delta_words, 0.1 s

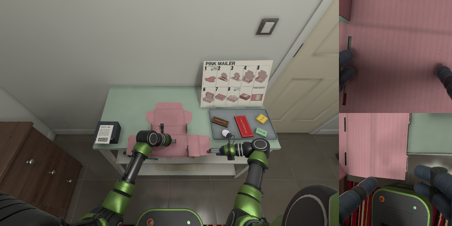R 239 847 343, -44 85 28, 90 42 13, 45, tips 0 -32 145, 12 31 146, -12 31 147. L -38 865 411, -5 93 37, 100 4 1, 103, tips 0 61 146, 12 -59 147, -12 -59 146. Base. Head 0 54. Camera 890, 0 82 58, 100 0 0

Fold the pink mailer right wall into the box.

R right 1 down 2 near 1 tipaway 0 close 1t500500500i500500500m500500500 L right 4 down 16 tipaway 0 close 1t500500500i500499500m500499500 B500500500
